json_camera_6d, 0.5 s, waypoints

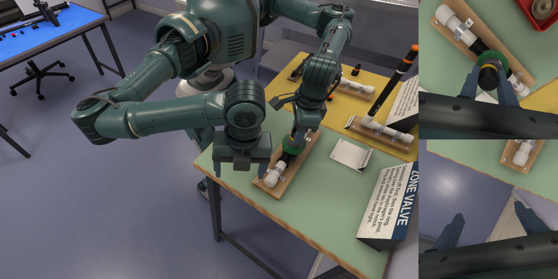R 69 76 523, 6 63 77, 100 2 -9, 86. L 251 -14 651, 6 63 77, 11 -77 62, 29. Base. Camera 638, -6 -63 -77
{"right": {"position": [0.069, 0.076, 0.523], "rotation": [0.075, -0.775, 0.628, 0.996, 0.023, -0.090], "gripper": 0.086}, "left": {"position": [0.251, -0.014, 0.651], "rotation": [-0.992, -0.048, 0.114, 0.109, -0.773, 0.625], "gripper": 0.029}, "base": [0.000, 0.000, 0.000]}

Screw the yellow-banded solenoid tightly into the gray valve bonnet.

{"right": {"position": [0.069, 0.076, 0.523], "rotation": [0.074, -0.775, 0.628, 0.996, 0.023, -0.089], "gripper": 0.086}, "left": {"position": [0.251, -0.013, 0.650], "rotation": [-0.714, -0.519, 0.470, 0.698, -0.583, 0.417], "gripper": 0.000}, "base": [0.000, 0.000, 0.000]}
